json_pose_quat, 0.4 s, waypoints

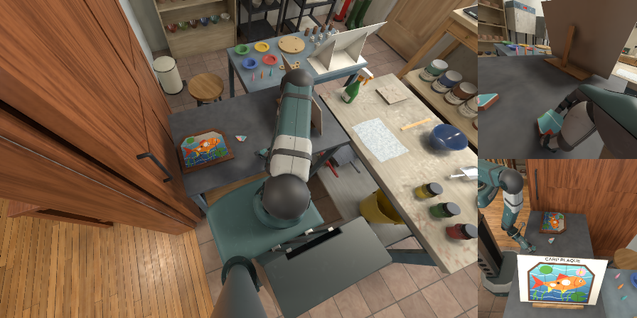R 380 -179 15, 46 19 -87, 38 -93 0, 31, tips 15 14 125, 15 76 126, 7 43 74. Base. Camera -4 148 937, 40 -17 -90, -40 -92 0
{"arm": {"position": [0.380, -0.179, 0.015], "rotation": [0.048, -0.948, -0.187, -0.251], "gripper": 0.031, "thumb": [0.015, 0.014, 0.125], "index": [0.015, 0.076, 0.126], "middle": [0.007, 0.043, 0.074]}, "base": [0.000, 0.000, 0.000]}

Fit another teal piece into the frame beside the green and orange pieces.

{"arm": {"position": [0.383, -0.178, 0.016], "rotation": [0.042, -0.936, -0.328, -0.120], "gripper": 0.016, "thumb": [0.015, 0.018, 0.124], "index": [0.015, 0.070, 0.125], "middle": [0.007, 0.043, 0.069]}}
